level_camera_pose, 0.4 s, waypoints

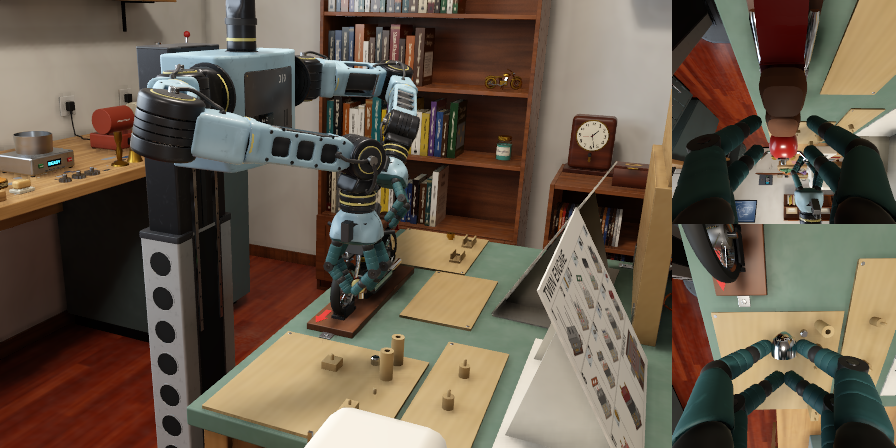R 42 431 1052, 1 100 -1, 91 -1 -40, 23, tips 19 -19 131, 19 20 131, -19 7 127, -19 -7 127. L 96 403 1365, -25 79 -56, 91 0 -41, 46, tips 19 31 131, 19 -31 131, -19 -31 131, -19 31 131. Base. Camera 1370, 1 29 96, 100 -2 0
R511608513501600499591499460023t500500500i500500500m500500500r500500500 L524601591475579444591500459046t500500500i500500500m500500500r500500500 B500500500

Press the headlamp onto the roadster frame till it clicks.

R507598540500600500592500460008t500509497i500486495m500498499r500501499 L524601591475579444591500460046r500501500
